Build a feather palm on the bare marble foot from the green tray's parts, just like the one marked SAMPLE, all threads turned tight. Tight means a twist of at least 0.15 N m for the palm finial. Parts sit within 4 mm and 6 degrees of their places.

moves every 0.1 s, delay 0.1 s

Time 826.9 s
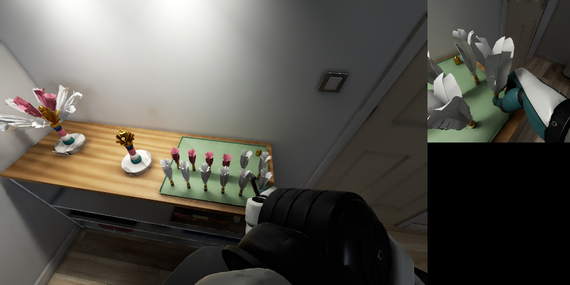C546 R555670344484583553595499530000t514535624i517556625m507544567r490540560l479539554e593608259 E454546

R497469507501493492500
R496468510502490490500t502510497m500500497r500501498l500501498
R494468512503489488500
R493469514503488486500
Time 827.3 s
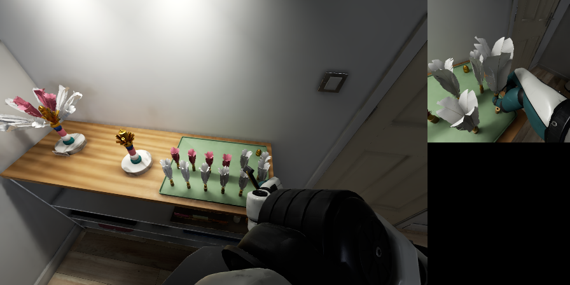C546 R554655348489584554589483543000t514535624i517556625m507544564r490540557l479540552e599602267 E454546

R491470514503487485500t503510497m500501498r500501499l500501499
R489471513503486486500
R487473513503486487500
R485475513503486486500r499501499l500501500
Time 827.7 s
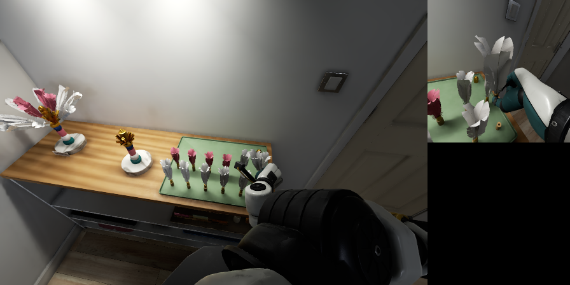C546 R550645353495583555575467557000t515535624i517556625m507545563r490541557l478541551e602595277 E454546

R481477511502486487500
R478479510502486488500
R475481509502485488500
R473484508501484489500
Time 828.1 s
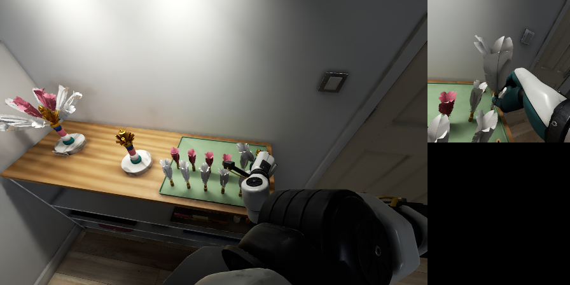C546 R543637358498582557554453570000t515535624i517556625m507545562r490542556l478542551e602595282 E454546

R471486507501483489500
R470488507501483490500
R468490506500484490500
R467491506500483491500
